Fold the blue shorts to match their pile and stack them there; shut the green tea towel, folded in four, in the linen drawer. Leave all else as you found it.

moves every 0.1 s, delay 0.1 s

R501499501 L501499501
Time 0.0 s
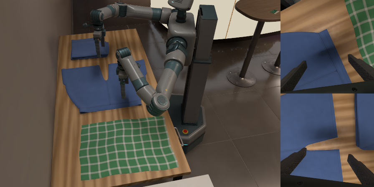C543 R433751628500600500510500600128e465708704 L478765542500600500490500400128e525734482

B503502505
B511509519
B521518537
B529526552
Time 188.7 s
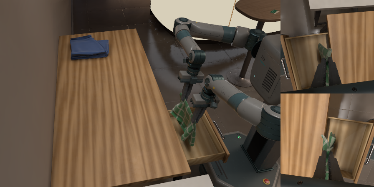C543 R564751507485598484596518520008e567689601 L573751466480598498404480479008e617664391

R508508502 L508509501
R505509501 L505510501
R503511501 L503511500
R501513500500500501500 L501513500500500501500
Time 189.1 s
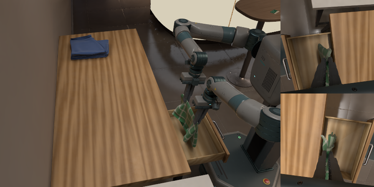C543 R566754507485598484596518520008e566690601 L575754467481598498404481479008e616665391

R500516501 L501515500
R500517501500500502500 L501517500500500502500
R501517501 L501517500
R501517500500500502500 L501517500500500502500e496509502
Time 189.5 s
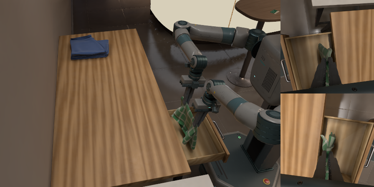C543 R566760507483597484596520520008e566695601 L575760467479598498404479479008e615670391

R501516500500500502500 L501516500499500502500
R499514500499500503500 L499514500499500503500
R497512500499500503500 L497513500499500503500
R495511500499500504500 L495511499499500504500
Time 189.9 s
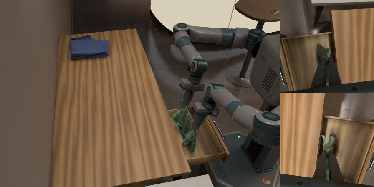C543 R566766507481597484595522520008e566698601 L574766467477597497405477479008e613673392

R493510499499500505500 L493510499499500505500
R491510498499500505500 L491510498499500506500
R490510498499500505500 L490510498499500506500
R489510498499500505500 L489509497499500505500
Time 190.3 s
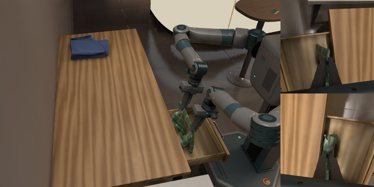C543 R564769506477596483594527520008e567700601 L572769466472596496406472480008e613675392

R490510498499500505500 L490509498499500505500
R493510499499500504500e500504501 L492510498
R496510499499500503500e500504501 L496511499499500503500
R499511500e501508499 L499511499
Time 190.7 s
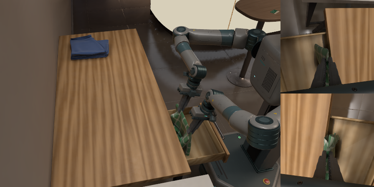C543 R560774505471594482593532519008e567703601 L568774465467594495408467480008e611679393

R502511501e501509501 L503512500
R506513502 L506513501
R510514503 L510514502
R513514503 L513514503
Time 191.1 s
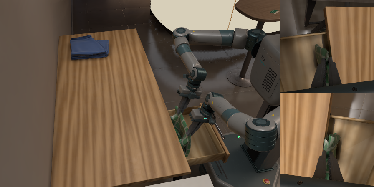C543 R560778506470594482592533519008e567706601 L569778465466594495408465480008e611682393

R514514503 L515515503
R517515504 L517515503
R518515504 L518515504
R519516505 L519516504
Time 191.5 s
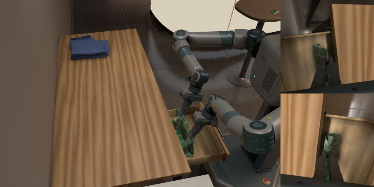C543 R564783506470594481592533519008e567710601 L573783466466594495408465480008e610686393

R520516505 L520516504
R520516505 L520516504e497513502
R520515504 L520515504
R519515504 L519515504
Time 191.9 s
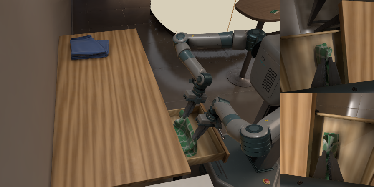C543 R572789508470594481592533519008e569716601 L580789468466594495408465480008e609692394

R517515504 L518516503
R517516504 L517516503
R516516504 L517516503
R517517504 L517516503
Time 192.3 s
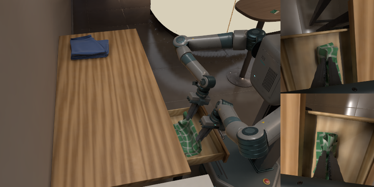C543 R577794509470594481592533519008e569720601 L585794469466594495408466480008e608697395

R518518504 L518518504500500499500
R518518504500500499500e504515498 L518519504
R519519504e503513498 L518519504500500499500
R518519504501500499500e503514498 L518518504500500499500
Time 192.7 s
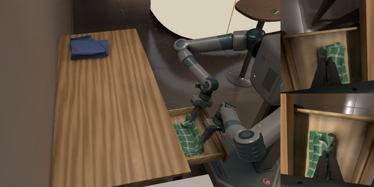C543 R583801510471594481592533519008e571727600 L592801470467594495408466480008e608705397

R518518504501501499500 L518518504
R517517504 L517517503500500499500
R516515504500500499500 L516516503501500499500
R513513503500500499500 L514513502e501511502
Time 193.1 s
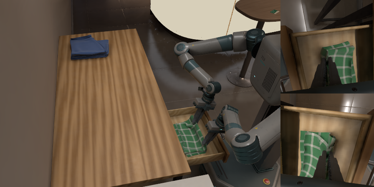C543 R588807511471594482593532519008e572731599 L597807471467594495408467480008e608710398

R511511503500500499500 L512511502500500499500e500509502
R509508503 L508508502500500499500e499505503
R506506502500500499500 L506506501e500505502
hold
